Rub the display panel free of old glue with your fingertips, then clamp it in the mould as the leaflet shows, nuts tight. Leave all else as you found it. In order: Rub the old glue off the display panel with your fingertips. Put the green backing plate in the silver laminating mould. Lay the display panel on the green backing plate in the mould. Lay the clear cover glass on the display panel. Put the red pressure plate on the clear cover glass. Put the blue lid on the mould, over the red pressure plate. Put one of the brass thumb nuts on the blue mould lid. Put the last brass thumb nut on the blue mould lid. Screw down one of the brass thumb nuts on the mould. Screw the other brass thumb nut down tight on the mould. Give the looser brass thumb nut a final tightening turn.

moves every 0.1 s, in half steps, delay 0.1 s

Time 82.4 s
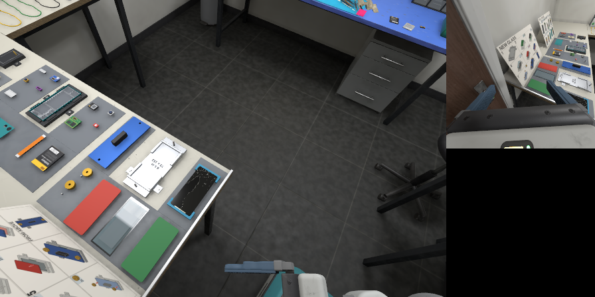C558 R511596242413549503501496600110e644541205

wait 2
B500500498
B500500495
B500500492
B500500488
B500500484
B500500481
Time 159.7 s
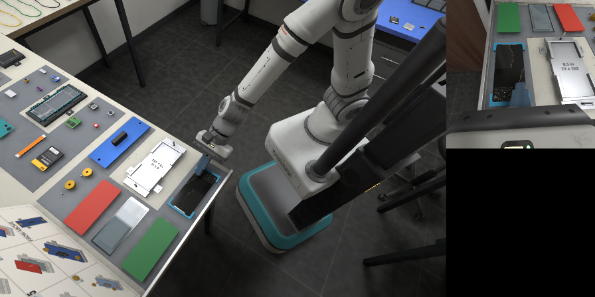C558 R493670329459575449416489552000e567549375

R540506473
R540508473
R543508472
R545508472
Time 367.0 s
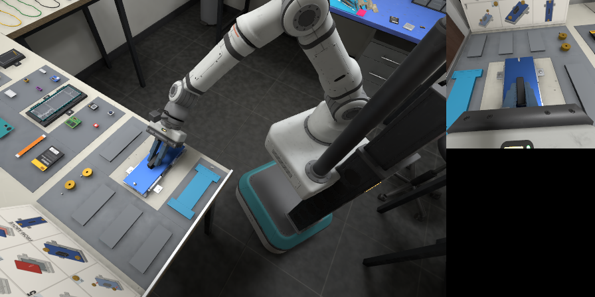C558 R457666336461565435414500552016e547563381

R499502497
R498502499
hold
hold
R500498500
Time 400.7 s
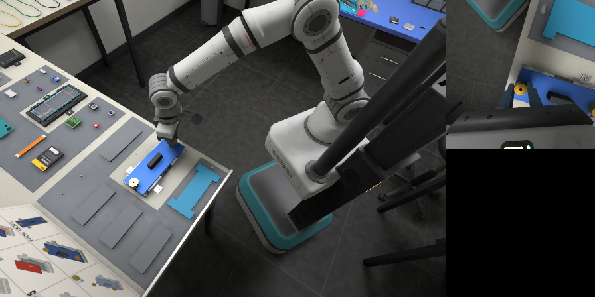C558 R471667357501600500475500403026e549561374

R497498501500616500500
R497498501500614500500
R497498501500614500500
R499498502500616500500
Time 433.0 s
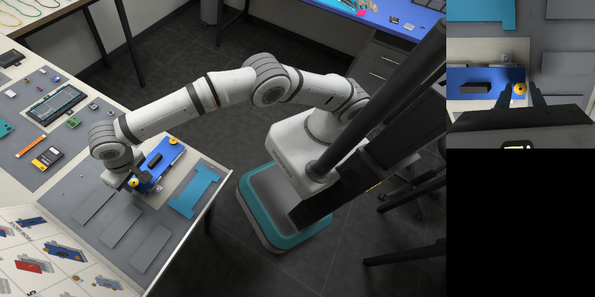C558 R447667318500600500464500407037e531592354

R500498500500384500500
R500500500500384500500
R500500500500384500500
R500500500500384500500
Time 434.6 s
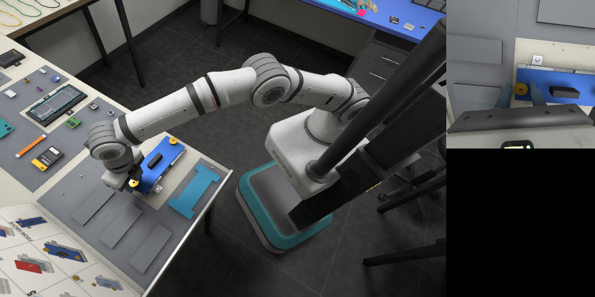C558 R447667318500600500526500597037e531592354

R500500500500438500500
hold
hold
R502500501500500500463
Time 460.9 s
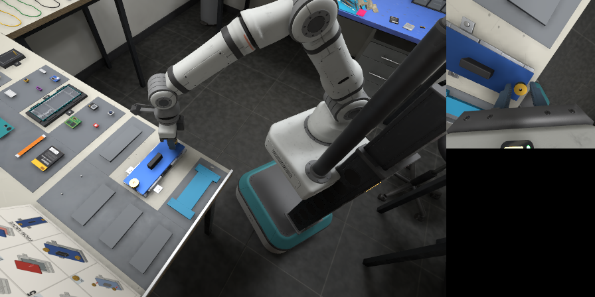C558 R470668357500600500495500600034e549562374

hold
hold
R502500501500524500500
R502498501500568500500
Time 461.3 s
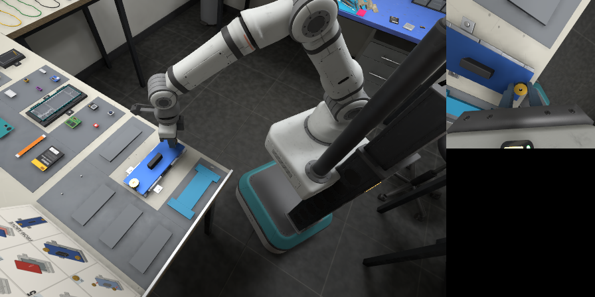C558 R470668357500600500496500600027e549562374

R502498501500602500500
R502498501500614500500
R503498499500616500500
R503498499500618500500
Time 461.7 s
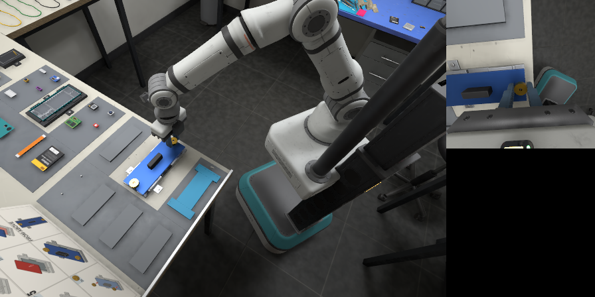C558 R470668358500600500561500580027e549562375

R501498498500598500500
R501498498500560500500
R501498498500530500500
R499498497500520500500
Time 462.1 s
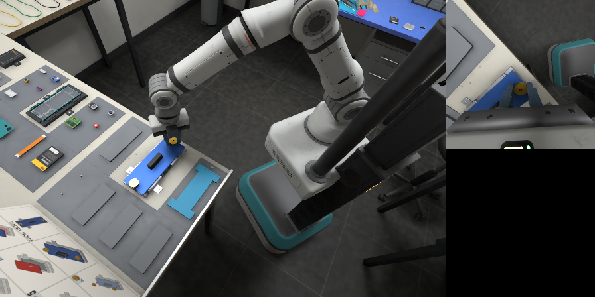C558 R471668358500600500594500534027e549562375

R499498497500520500500
R499498497500520500500
R499498497500518500500
R499498497500518500500
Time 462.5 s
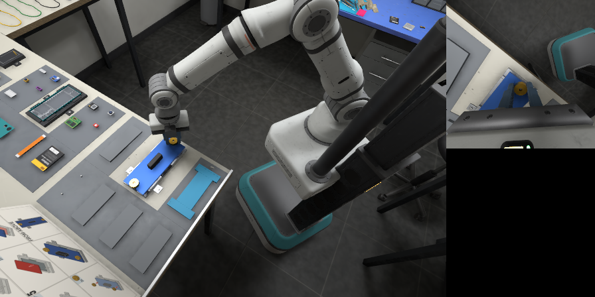C558 R471668358500600500598500520027e549562375

R499498497498518499500
R499498497498520499500
R499498497500520500500
R499498497500518500500
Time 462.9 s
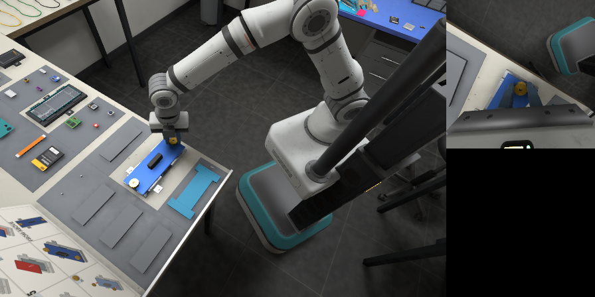C558 R471668358500600500600500507027e549562375

R499498497500526500500
R499498497499542502500
R499498497499552502500
R499498497500556500500
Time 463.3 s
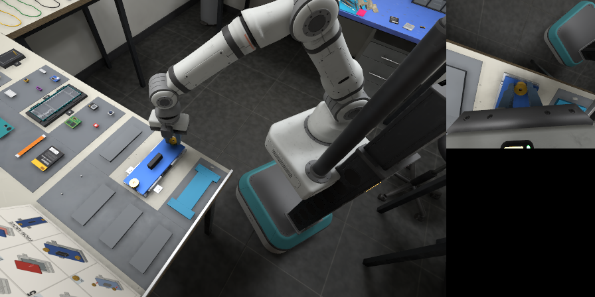C558 R471668358500600500599500484027e549561375

R497498497500558500500
R497498497500558500500
R497498497499550502500
R497498497499536502500
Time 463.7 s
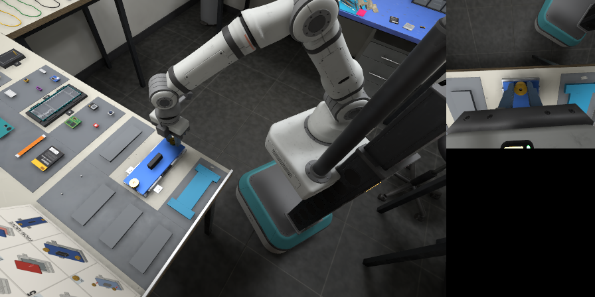C558 R471668358501600500585500448027e549562374

R500500500500488500500
hold
hold
hold
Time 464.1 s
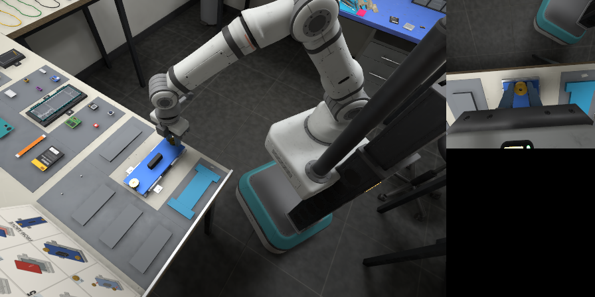C558 R471668358500600500586500448026e549561374

hold
R500500500500516500500
R500500500500534500500
R500500500500544500500
R500500500500544500500
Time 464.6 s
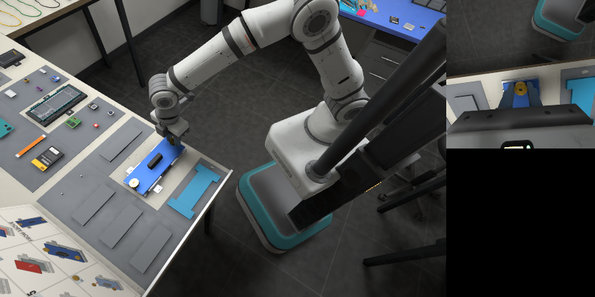C558 R471668358501600500580500440026e549561374

R500500500500546500500
R500500500500546500500
R500500500500546500500
R500500500500544500500
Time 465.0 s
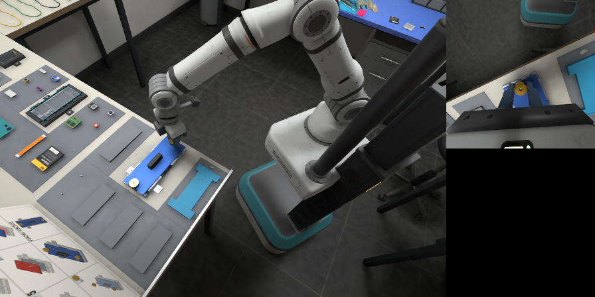C558 R471668358501600500558500418026e549561374

R497500501500544500500
R497500501500546500500
R497500501500546500500
R499500502502546501500
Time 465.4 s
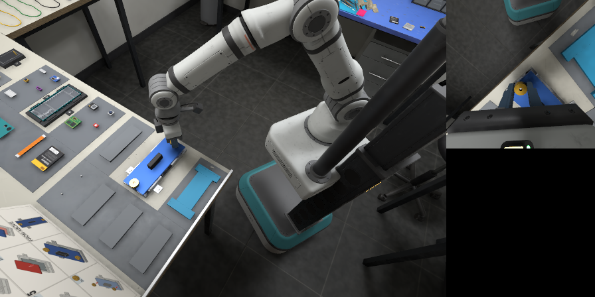C558 R471668358501600500530500405027e549562374

R499500502502546501500
R499500502500546500500
R499500502500546500500
R499500502500544500500
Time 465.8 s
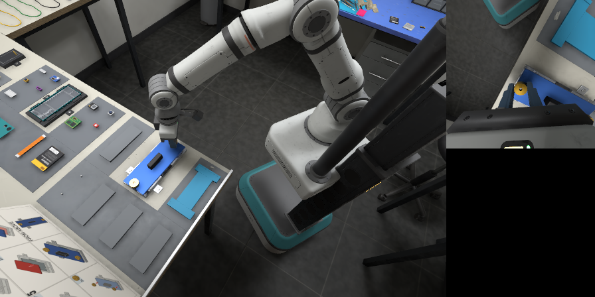C558 R471668357501600500500500400027e549562374

R499500502502530501500
hold
hold
hold
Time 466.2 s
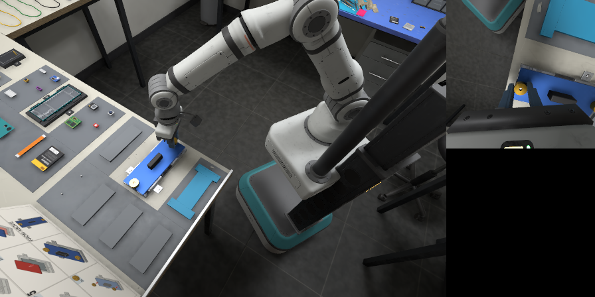C558 R471668357501600500480500402027e549562374

R499500504500502500524
hold
hold
hold
hold
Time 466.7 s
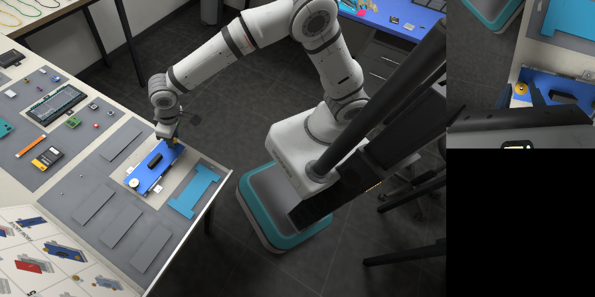C558 R471668358501600500479500402041e549562375

hold
R501482498
R501452498
R503428499498500506500
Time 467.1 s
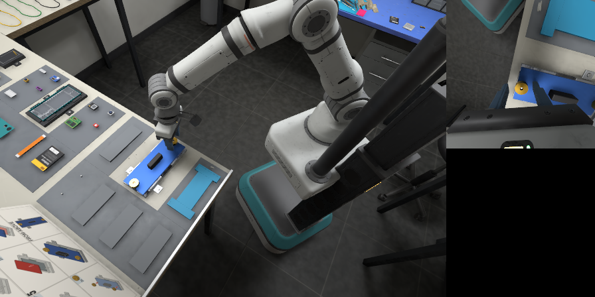C558 R471667358501600500479501402051e549561375

R508426502497500516500
R510434503495500528500
R511442504494500534500
R512446502492498537500
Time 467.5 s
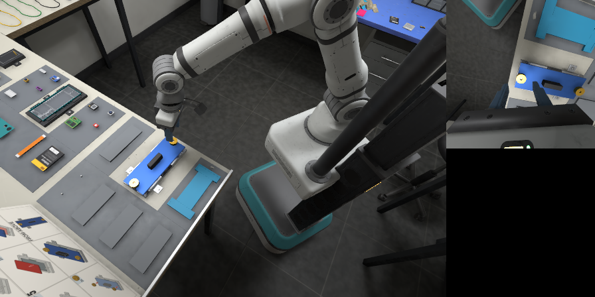C558 R472653358491600498479496402051e559554377

R513448504490498537500
R514452502492500533500
R510464503494500525500
R504478499497500516500
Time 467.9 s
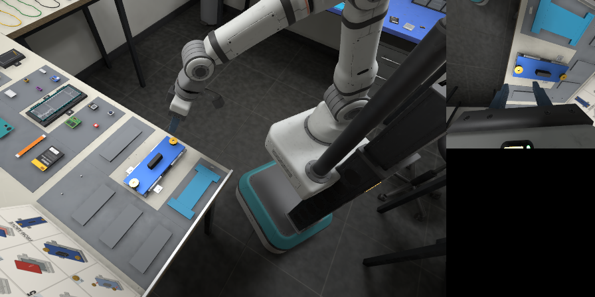C558 R475642359466594492482486403051e575545380

R502490501
R500498500499500502500
hold
hold
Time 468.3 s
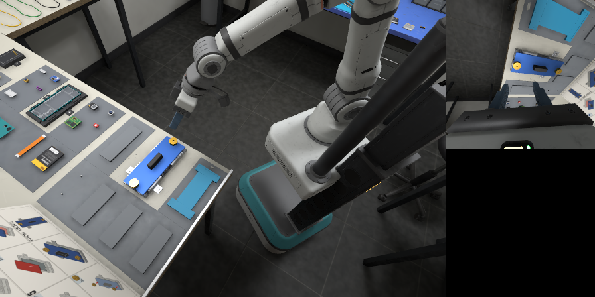C558 R475639359459591491483483403051e580543381

hold
hold
hold
hold
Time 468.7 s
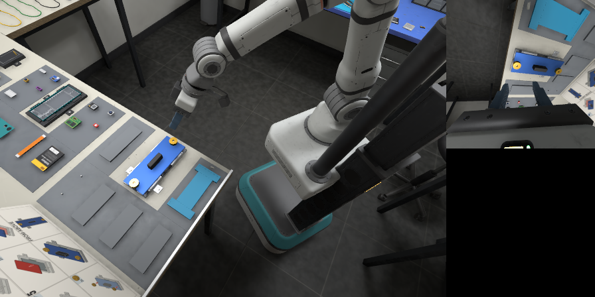C558 R475640359459591491483483403051e580543381

hold
hold
hold
hold
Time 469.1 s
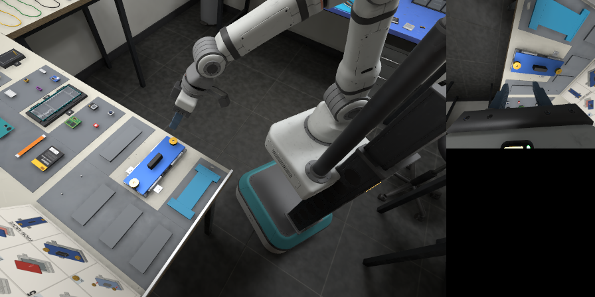C558 R475640359459591491483483403051e580543381

done
